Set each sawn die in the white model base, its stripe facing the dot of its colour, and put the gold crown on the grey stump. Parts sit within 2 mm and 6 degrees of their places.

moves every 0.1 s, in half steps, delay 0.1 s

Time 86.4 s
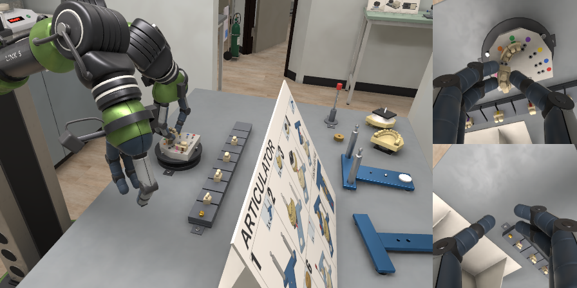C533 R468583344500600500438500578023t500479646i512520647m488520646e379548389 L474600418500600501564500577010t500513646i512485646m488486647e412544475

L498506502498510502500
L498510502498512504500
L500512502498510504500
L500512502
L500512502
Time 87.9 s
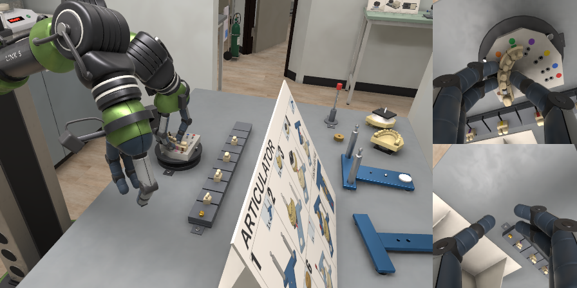C533 R468583344500600500438500578023t500479646i512520647m488520646e379548389 L474606418498600499569502572010t500513646i512485646m488486647e412545476

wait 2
Lt500497499i500503499m500503499
Lt500499500i500501500m500501500
Lt500501500i500499500m500499500
Lt500503500i500497500m500497500
Lt500504500i500496500m500496500
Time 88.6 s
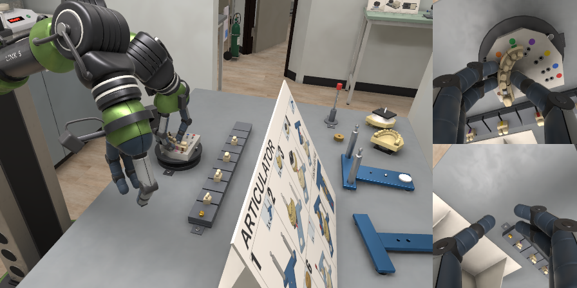C533 R468583344500600500438500578023t500479646i512520647m488520646e379548389 L474606418498600499569502572013t500515646i512484647m488485647e412545476

Lt500506500i500495500m500495500
Lt500506500i500498500m500497500
Lt500506500
hold
hold
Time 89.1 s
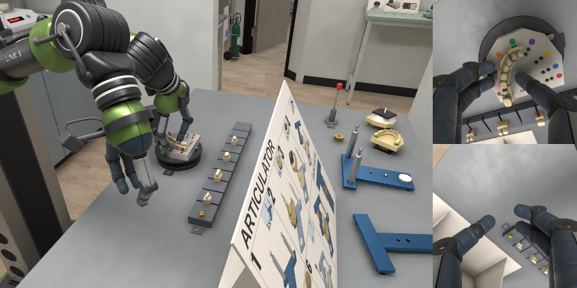C533 R468583344500600500438500578023t500479646i512520647m488520646e379548389 L474606418498600499569502572024t500522646i512480647m488481647e412545476

R503500510500500498500 L500494504
R514504534504498498500 L500478504
R528508559506496497500 L504462515t500499500
R541512587509494495500 L516448534500506500500t500498500
R551514604511492495500 L529444562500510500500
R556516617513492495500 L543446587500516500500
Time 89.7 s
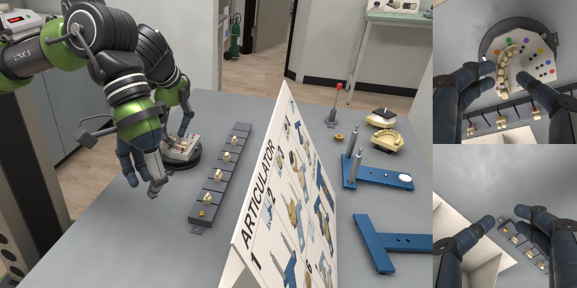C533 R472584352501600503436498577023t500479646i512520647m488520646e380548390 L474602420498600499569502572024t500522646i512480647m488481647e411545477

R557516621513490495500 L551454606500520498500t500499500
R557516621513490495500 L558460617500522498500
R559516621513490493500 L559466621500524498500
R559516619513492493500 L559470623502524498500
R557518619515492496500 L559472623502524498500
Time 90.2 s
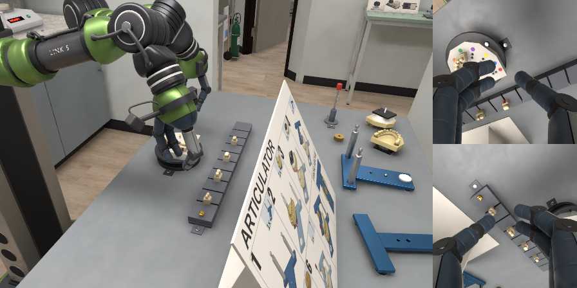C533 R484588375504599511431494573023t500479646i512520647m488520646e385547393 L485593440498600499578502562023t500521645i512480647m488481647e409548487

R557518619515492496500 L559474623500522498500
R557518619515492496500 L561474623500522496500
R557520619515492496500 L561476623500522496500
R557520619515492496500 L561476623500524496500
R558522617515490496500 L559478623502524498500
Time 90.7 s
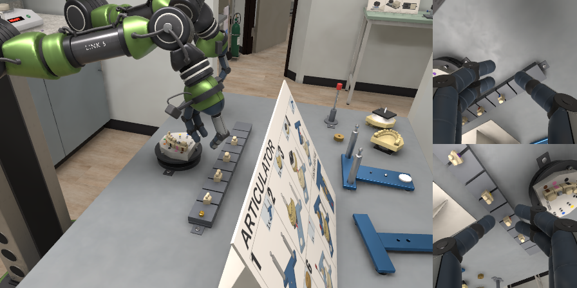C533 R496592399506598521427490568023t500479646i512520647m488520646e394544397 L497587464499600499587502549023t500521645i512480647m488481647e407549494

R558524617513490495500 L557480619502522498500
R556530615513490495500 L553482606502520498500
R553532608513492495500 L545484589500516498500
R546536594513494495500 L533486570500512498500
R536536574 L523490549
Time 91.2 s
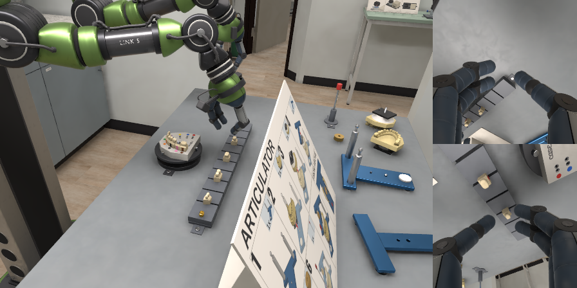C533 R508598423506595530423486562023t500479646i512520647m488520646e406539403 L509584487499600500594501535023t500521645i512480647m488481647e411548498

R523536551 L511494527
R513532532502498498500
hold
L498496500500500498500
hold
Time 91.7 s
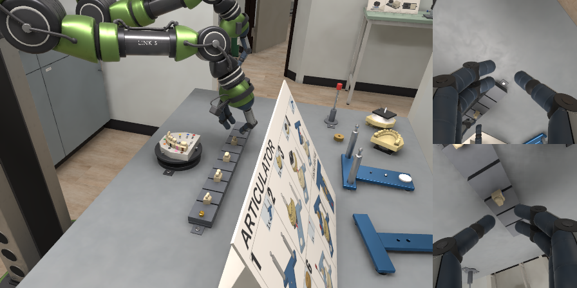C533 R514605434506594533421484559023t500479646i512520647m488520646e413534408 L512583494499600500595501532023t500521645i512480647m488481647e412548499

hold
hold
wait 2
R496498498 L496498496
R496498496
hold
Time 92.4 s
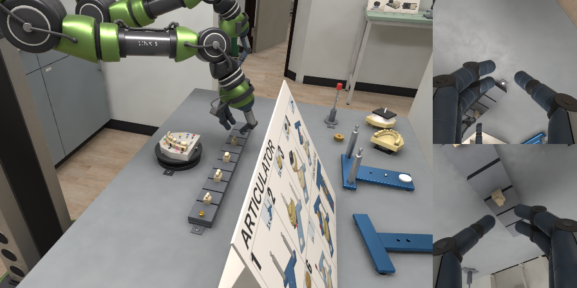C533 R514605434507594533421484559023t500479646i512520647m488520646e413534407 L512583494500600500595500532023t500521645i512480647m488481647e412548499

hold
L496498498
hold
hold
R498516498500502500500
R496534496
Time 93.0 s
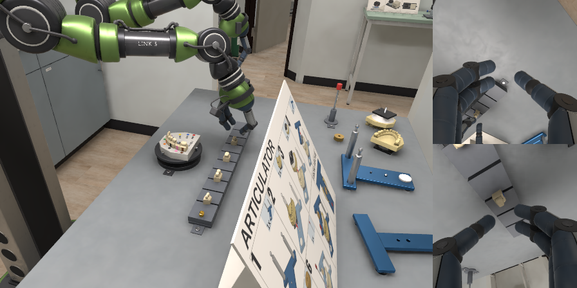C533 R514605434507594533421484559023t500479646i512520647m488520646e413534407 L512583493500600500595500532023t500521645i512480647m488481647e412548499

R496544496
R496540496502502498500
R498530498
R498520498
R498512500
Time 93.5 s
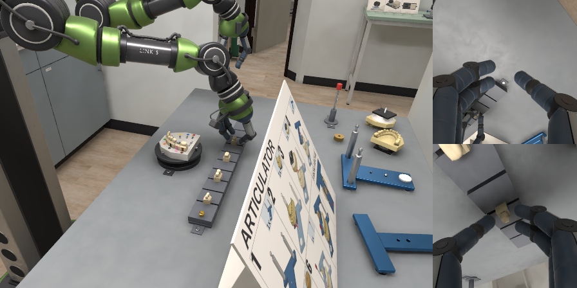C533 R514613433507594534422484560023t500479646i512520647m488520646e414533407 L512583493500600500595500532023t500521645i512480647m488481647e412548499

hold
R496502500
Rt500504500i500496500m500496500
Ri500495500
Rt500505500i500495500m500496500
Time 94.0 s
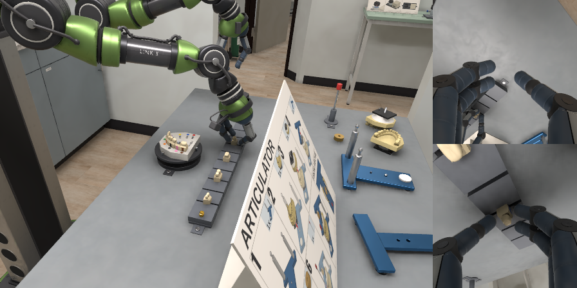C533 R514613433508594534422485560019t500482645i512518647m488518646e415532408 L512583493500600500595500532023t500521645i512480647m488481647e412548499

Rt500504500i500495500m500496500
Rt500504500i500495500m500496500
Rt500504500i500495500m500496500
Rt500499500i500500499m500496500
Ri500500499m500496500
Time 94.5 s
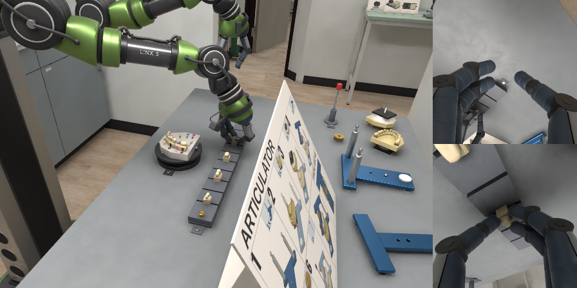C533 R514614433508594534422484560010t500486646i512514648m488513646e415532408 L512583493500600500595500532023t500521645i512480647m488481647e412548499

Rm500496500
Rm500495500
Rm500495500
Rm500498500
Rt500503499i500497499m500499499
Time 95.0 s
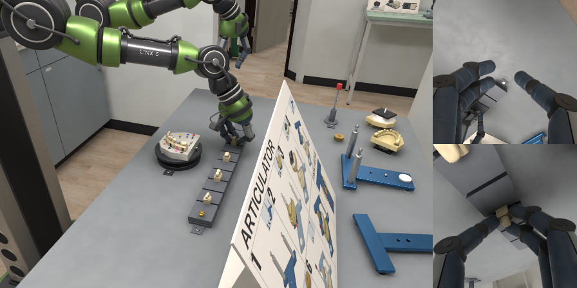C533 R514614434508594534422484560008t500485645i512514647m488506647e415532408 L512583493500600500595500532023t500521645i512480647m488481647e412548499

hold
R498496498
R496484498i500497499
R496470500
R492454499500506500500
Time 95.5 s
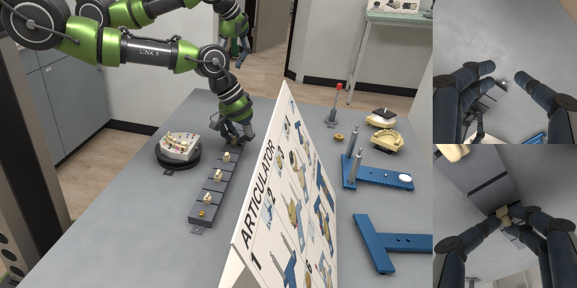C533 R514613433508594534422484560006t500486645i512514647m488506646e415532408 L512583493500600500595500532023t500521645i512480647m488481647e412548499

R490444499500512500500
R482444496500526500500
R478448496500536502500
R472456495500546502500
R466460496500548502500t500503499i500496499m500499500
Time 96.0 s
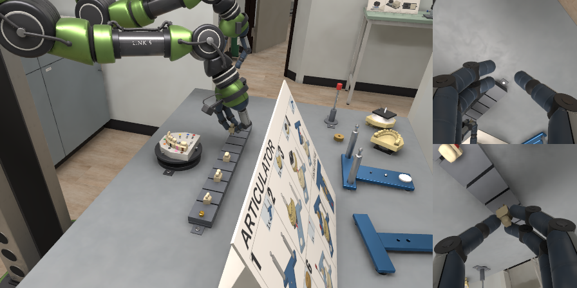C533 R511603433512594533431484571006t500486645i512514647m488506646e409536407 L512583493500600500595500532023t500521645i512480647m488481647e412548499

R462466496500550500500
R458470493500550500500t500504499i500495499
R454476493500550500500i500495498m500499499
R453478493500550502500
R451484493500550502500i500494498
